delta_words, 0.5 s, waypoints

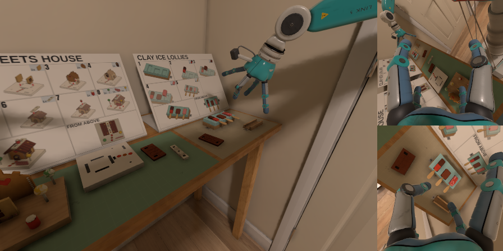R 178 121 506, -30 88 37, 76 -1 65, 50, tips 0 -32 124, 96 0 108, 0 31 123, -96 0 108. L -258 -1 99, 80 54 27, 30 4 -95, 126, tips 0 73 123, 73 0 123, 0 -73 123, -73 0 123. Base. Camera 264, 0 43 90, 100 0 0

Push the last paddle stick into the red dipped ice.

done
